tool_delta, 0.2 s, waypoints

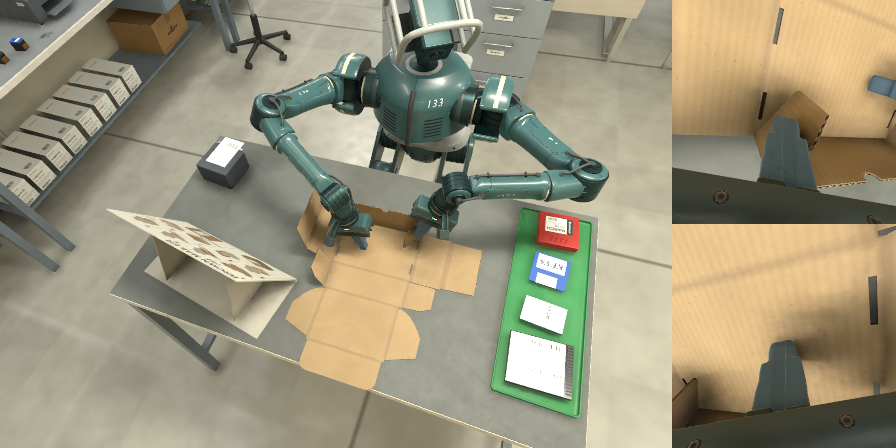R -21 1044 626, 29 95 -11, -89 31 32, 0. L 133 993 625, -35 93 2, -89 -34 31, 0. Base. Camera 1059, -8 83 56, 100 9 0

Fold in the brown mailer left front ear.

R500505515499499500501 L491526515494501499500 B500500500
